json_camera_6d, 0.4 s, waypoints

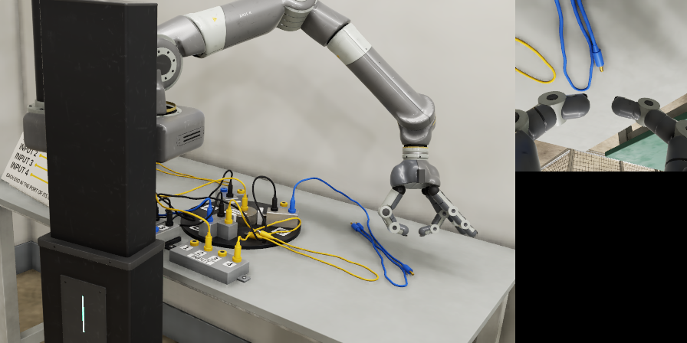R 364 147 1420, -2 100 -1, 100 2 -2, 22, tips 0 -24 158, 30 124 157, 0 21 160, -30 125 157. Base. Camera 636, 6 -95 -30
{"arm": {"position": [0.364, 0.147, 1.420], "rotation": [0.016, 0.011, 1.000, 1.000, 0.022, -0.016], "gripper": 0.022, "thumb": [0.000, -0.024, 0.158], "index": [0.030, 0.124, 0.157], "middle": [0.000, 0.021, 0.160], "ring": [-0.030, 0.125, 0.157]}, "base": [0.000, 0.000, 0.000]}

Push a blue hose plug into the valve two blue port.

{"arm": {"position": [0.358, 0.178, 1.441], "rotation": [-0.272, 0.020, 0.962, 0.961, -0.050, 0.273], "gripper": 0.023, "thumb": [0.000, -0.024, 0.157], "index": [0.030, 0.125, 0.158], "middle": [0.000, 0.021, 0.160], "ring": [-0.030, 0.125, 0.157]}, "base": [0.000, 0.000, 0.000]}
